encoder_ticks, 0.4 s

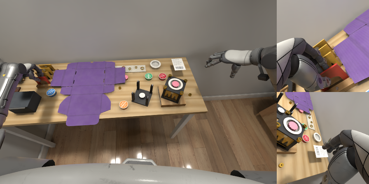R joints 14 48 3 120 67 -80 -29, 584 -374 1046, 25 -7 -97, 56 82 9, 104, tips 9 -10 133, 25 112 135, 7 113 135, -11 113 131. L joints 14 48 3 74 48 -53 -4, 626 662 880, 8 1 -100, -99 -12 -8, 15, tips 16 -35 135, 25 -67 135, 7 -66 135, -11 -44 72. Torso joints 825. Base. Head 3 56. Camera 126 4 1511, 56 3 -83, 5 -100 0
2209,2592,2081,3417,2807,1134,1716,104,9,-10,133,25,112,135,7,113,135,-11,113,131,2209,2590,2087,2887,2591,1446,2005,15,16,-35,135,25,-67,135,7,-66,135,-11,-44,72,825,0,0,2048,2080,2685

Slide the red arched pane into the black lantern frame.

2209,2592,2081,3417,2807,1134,1716,104,9,-10,133,25,112,135,7,113,135,-11,113,131,2209,2590,2087,2887,2591,1446,2005,2,17,-43,135,26,-60,135,7,-59,135,-11,-43,71,825,0,0,2048,2081,2684
